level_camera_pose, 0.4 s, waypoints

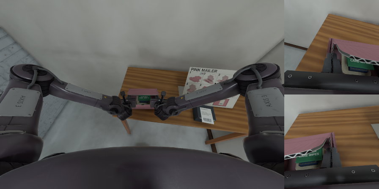R 109 590 384, 1 56 83, 100 5 -4, 3. L -99 589 384, -2 55 83, 100 -4 5, 2. Base. Head 0 55. Camera 711, 0 82 57, 100 0 0
R527648346501556583600505496003 L475647346498555583600496505002 B500500500 E500500

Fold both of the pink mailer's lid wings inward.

R527651345500547588600504497004 L475650345498547588600496504004 E499500
